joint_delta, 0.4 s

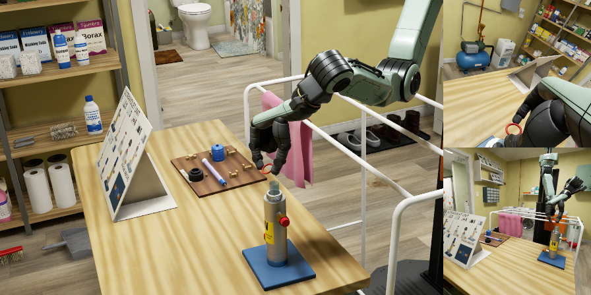R joints -31 33 83 -39 -103 83, 692 220 267, 18 8 -98, 48 -88 1, 11, tips 20 34 149, 21 75 150, 8 53 88, -13 49 78. Torso joints 775. Camera 1108 1253 830, -26 -87 -42, -94 32 -8

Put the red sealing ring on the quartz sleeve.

R483509459510517521498t500500500i500500500m500500500r500500500
